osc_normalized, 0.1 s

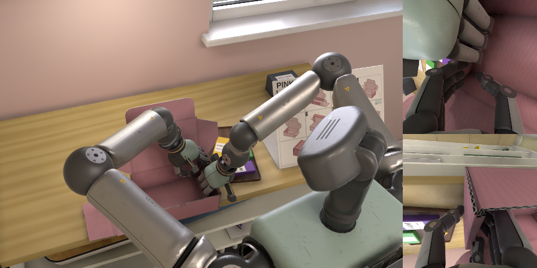R 505 -1 891, 37 9 -93, 2 99 10, 6, tips 0 -19 145, 23 8 146, 0 5 146, -23 2 146. L 553 20 938, -2 -46 -89, 7 88 -46, 20, tips 0 20 145, 23 -12 145, 0 -18 146, -23 -17 146. Base. Camera -245 496 1920, 64 -39 -67, -49 -87 3

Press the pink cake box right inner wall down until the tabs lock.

[0.000, 0.000, 0.000, 0.000, 0.000, 0.000, 1.00, 0.000, 0.001, 0.007, 0.000, 0.000, 0.000, 0.000, -0.006, -0.003, 0.000, -0.012, -0.001, 0.005, -0.018, 0.038, 0.000, 0.000, 0.000, 0.68, 0.000, 0.000, 0.000, 0.000, -0.077, 0.045, 0.000, 0.000, 0.000, 0.000, 0.000, 0.000, 0.000, 0.000, 0.000]
